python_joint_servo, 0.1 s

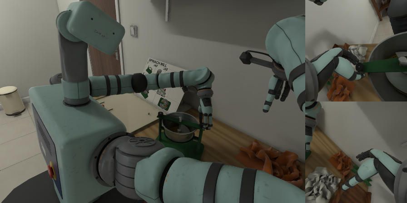R joints 81 99 -31 111 131 -110 74, 441 -348 396, 0 0 -100, 100 0 0, 81, tips 13 -10 103, 18 89 104, 3 89 105. L joints 92 9 -50 51 135 -105 -31, 488 -131 176, 0 1 -100, 54 84 0, 34, tips 12 -16 104, 18 -62 105, 4 -63 105. Torso joints 230. Base. Camera -69 -441 629, 57 65 -50, 75 -66 0
right.servo_j([1.406, 1.723, -0.549, 1.946, 2.280, -1.912, 1.291])
right.gripper.move(0.081)
right.move_thumb(0.013, -0.010, 0.103)
right.move_index(0.018, 0.089, 0.104)
right.move_middle(0.003, 0.089, 0.105)
left.servo_j([1.601, 0.154, -0.879, 0.890, 2.351, -1.832, -0.548])
left.gripper.move(0.034)
left.move_thumb(0.012, -0.016, 0.104)
left.move_index(0.018, -0.062, 0.105)
left.move_middle(0.004, -0.063, 0.105)
torso.move(0.230)
base.move(0.000, 0.000, 0.000)

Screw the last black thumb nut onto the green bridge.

right.servo_j([1.407, 1.724, -0.548, 1.947, 2.281, -1.912, 1.292])
left.servo_j([1.533, 0.296, -0.940, 1.213, 2.087, -1.513, -0.179])
left.move_thumb(0.013, -0.016, 0.104)
left.move_index(0.017, -0.062, 0.105)
